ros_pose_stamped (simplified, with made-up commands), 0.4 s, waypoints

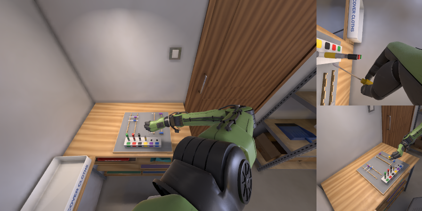R 423 -341 174, 86 -1 -51, 12 97 19, 4, tips 15 32 125, 16 59 126, 7 43 72, -10 40 64. Base. Head -51 44. Camera 102 -64 759, 45 -56 -69, -78 -63 0
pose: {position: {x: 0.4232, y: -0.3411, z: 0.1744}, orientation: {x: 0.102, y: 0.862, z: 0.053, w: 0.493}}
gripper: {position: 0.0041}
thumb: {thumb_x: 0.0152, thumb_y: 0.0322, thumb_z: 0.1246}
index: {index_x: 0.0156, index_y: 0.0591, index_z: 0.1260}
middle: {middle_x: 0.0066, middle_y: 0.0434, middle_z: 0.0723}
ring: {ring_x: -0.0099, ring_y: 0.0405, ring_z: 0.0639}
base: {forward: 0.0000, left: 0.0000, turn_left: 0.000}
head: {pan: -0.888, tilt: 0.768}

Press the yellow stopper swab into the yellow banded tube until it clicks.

pose: {position: {x: 0.4020, y: -0.3057, z: 0.2097}, orientation: {x: -0.060, y: 0.748, z: 0.072, w: 0.657}}
gripper: {position: 0.0000}
thumb: {thumb_x: 0.0154, thumb_y: 0.0353, thumb_z: 0.1239}
index: {index_x: 0.0159, index_y: 0.0564, index_z: 0.1253}
middle: {middle_x: 0.0065, middle_y: 0.0433, middle_z: 0.0721}
ring: {ring_x: -0.0099, ring_y: 0.0405, ring_z: 0.0638}
